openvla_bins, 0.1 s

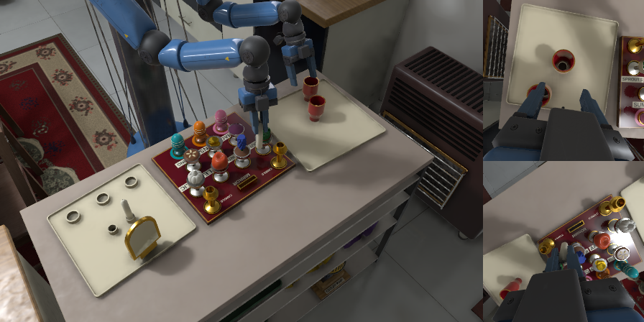R 51 -94 1140, 8 79 61, -96 24 -18, 17. L 212 -284 1392, 26 85 46, -86 43 -29, 70. Base. Camera 1029, -2 -64 -77

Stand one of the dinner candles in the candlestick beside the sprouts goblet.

142 124 133 128 125 124 25 136 122 136 125 125 122 190 128 128 128
